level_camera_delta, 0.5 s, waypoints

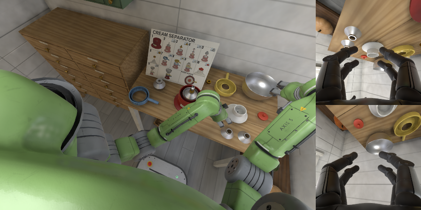R 540 454 294, 47 76 45, -69 0 72, 47, tips 18 -31 146, 18 31 146, -18 31 147, -18 -31 147. L 324 595 266, 59 79 16, -26 0 97, 47, tips 18 32 147, 18 -31 147, -18 -31 147, -18 31 147. Base. Camera 734, 0 88 48, 100 0 0

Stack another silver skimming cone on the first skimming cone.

R500500500500500500501t500500500i500500500m500499499r500500500 L568568450500524500501t500500500i500500500m500500500r500500500 B500500500
